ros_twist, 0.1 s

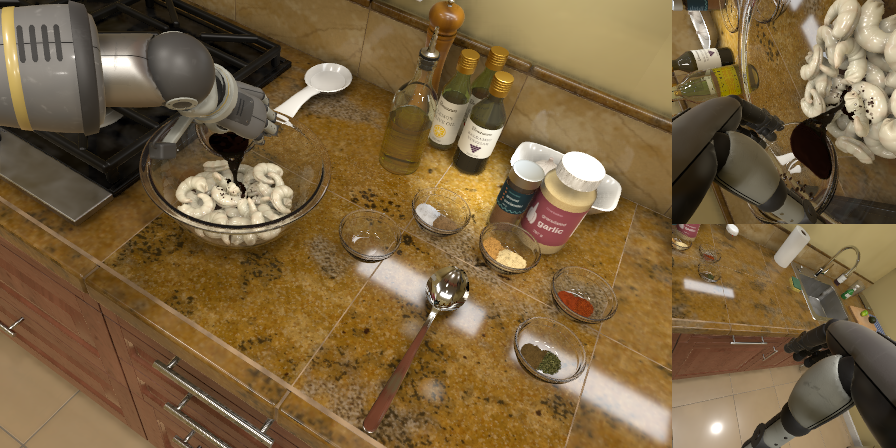R 361 57 1335, 0 0 -100, 100 0 0, 81, tips 13 -10 103, 18 89 104, 3 90 105, -11 90 102, -24 88 86. L 477 694 1041, -16 71 -69, -94 11 33, 81, tips 13 10 103, 18 -88 105, 3 -84 105, -10 -81 102, -23 -80 89. Camera 419 105 1522, 25 62 -74, 96 -24 13

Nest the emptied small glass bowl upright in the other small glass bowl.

right_twist: {linear: {x: 0.000, y: 0.000, z: 0.000}, angular: {x: 0.00, y: 0.00, z: 0.00}}
right_gripper: {position: 0.081}
right_thumb: {thumb_x: 0.000, thumb_y: 0.000, thumb_z: 0.000}
right_index: {index_x: 0.000, index_y: 0.000, index_z: 0.000}
right_middle: {middle_x: 0.000, middle_y: 0.000, middle_z: 0.000}
right_ring: {ring_x: 0.000, ring_y: 0.000, ring_z: 0.000}
right_little: {little_x: 0.000, little_y: 0.000, little_z: 0.000}
left_twist: {linear: {x: 0.003, y: -0.021, z: 0.015}, angular: {x: 0.50, y: 0.10, z: 0.00}}
left_gripper: {position: 0.068}
left_thumb: {thumb_x: 0.000, thumb_y: 0.000, thumb_z: 0.000}
left_index: {index_x: 0.000, index_y: 0.000, index_z: 0.000}
left_middle: {middle_x: 0.000, middle_y: 0.000, middle_z: 0.000}
left_ring: {ring_x: 0.000, ring_y: 0.000, ring_z: 0.000}
left_little: {little_x: 0.000, little_y: 0.000, little_z: 0.000}
